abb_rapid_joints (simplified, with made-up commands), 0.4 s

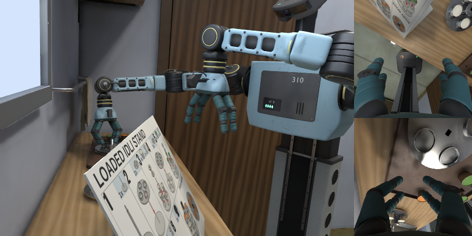R joints 53 79 -56 63 -82 88 -12, 427 -571 80, 2 23 -97, -99 11 0, 38, tips 18 -27 132, 19 27 131, -19 27 131, -19 -27 131. L joints 104 6 -85 87 -76 97 -8, 408 -58 246, 0 0 -100, 0 -100 0, 112, tips 19 66 131, 19 -66 131, -19 -66 131, -19 66 131. Torso joints 667. Base. Camera 1002 455 386, -67 -72 -17, -74 67 7
T_ROB_R: MoveAbsJ [53.0,79.3,-55.5,63.5,-81.8,87.9,-12.3], v10, fine, tool0;
T_ROB_R: g_MoveTo 38.2;
T_ROB_R: Set_thumb [18.5,-27.2,131.6];
T_ROB_R: Set_index [18.6,27.2,131.4];
T_ROB_R: Set_middle [-18.6,27.1,131.2];
T_ROB_R: Set_ring [-18.6,-27.3,131.4];
T_ROB_L: MoveAbsJ [104.1,6.4,-85.4,87.1,-76.2,96.7,-7.9], v10, fine, tool0;
T_ROB_L: g_MoveTo 111.7;
T_ROB_L: Set_thumb [18.6,66.1,131.0];
T_ROB_L: Set_index [18.6,-66.1,131.1];
T_ROB_L: Set_middle [-18.6,-66.1,131.1];
T_ROB_L: Set_ring [-18.6,66.1,131.0];
Set_torso [667.4];
Set_base [0.0,0.0,0.0];

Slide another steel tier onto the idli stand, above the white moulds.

T_ROB_R: MoveAbsJ [51.4,82.4,-56.5,52.9,-88.3,85.0,-38.7], v300, fine, tool0;
T_ROB_R: g_MoveTo 37.7;
T_ROB_R: Set_thumb [18.5,-27.2,131.7];
T_ROB_R: Set_index [18.6,27.1,131.4];
T_ROB_R: Set_middle [-18.6,27.4,131.6];
T_ROB_R: Set_ring [-18.6,-27.2,131.5];
Set_base [0.0,0.1,0.0];
